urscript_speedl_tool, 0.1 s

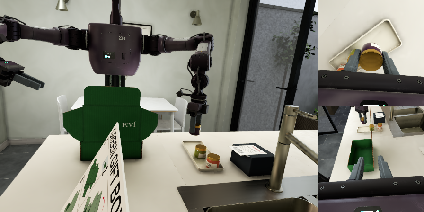R -392 108 660, 89 42 18, 20 0 -98, 30. L 177 285 838, 0 100 -1, 54 1 84, 47. Base. Camera 388, 1 22 97, 100 -7 0

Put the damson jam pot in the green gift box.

speedl(in_tool([0.002, 0.000, 0.003, 0.00, 0.00, 0.00]), a=5) # right
rq_move(185) # right
speedl(in_tool([0.165, -0.070, -0.109, -0.05, 0.02, -0.55]), a=5) # left
rq_move(169) # left
set_base([0.000, 0.000, 0.00])
